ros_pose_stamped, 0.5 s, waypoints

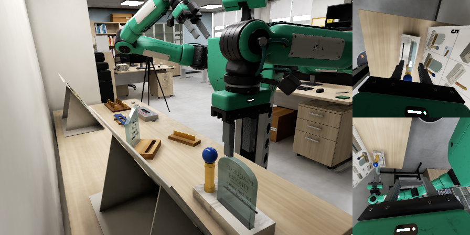R 397 -35 438, -1 64 -77, -100 -1 0, 62. L 737 272 200, 1 0 -100, 91 -42 1, 40. Camera 1143 441 411, -73 -60 -31, -62 78 -4
right_pose: {position: {x: 0.3967, y: -0.0353, z: 0.4379}, orientation: {x: -0.667, y: 0.664, z: 0.241, w: 0.238}}
right_gripper: {position: 0.0625}
left_pose: {position: {x: 0.7366, y: 0.2719, z: 0.2004}, orientation: {x: 0.841, y: 0.541, z: 0.001, w: 0.003}}
left_gripper: {position: 0.0398}

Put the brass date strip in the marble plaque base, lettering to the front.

right_pose: {position: {x: 0.4244, y: -0.0711, z: 0.3793}, orientation: {x: -0.654, y: 0.661, z: 0.259, w: 0.261}}
right_gripper: {position: 0.0555}
left_pose: {position: {x: 0.7351, y: 0.2995, z: 0.2605}, orientation: {x: 0.841, y: 0.541, z: 0.001, w: 0.003}}
